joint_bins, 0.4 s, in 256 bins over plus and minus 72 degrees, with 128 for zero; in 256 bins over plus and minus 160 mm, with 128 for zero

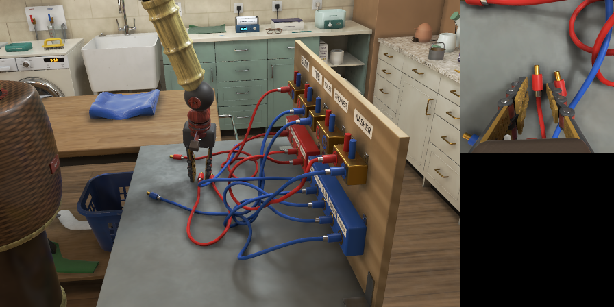R joints -12 46 41 74 34 22 -100, 568 177 32, -5 20 -98, 99 -15 -9, 31. Torso joints 478. Base. Camera 593 -995 664, 5 90 -44, 100 -8 -4

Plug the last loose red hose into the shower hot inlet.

128 129 128 127 128 128 128 60 128 128 128 128
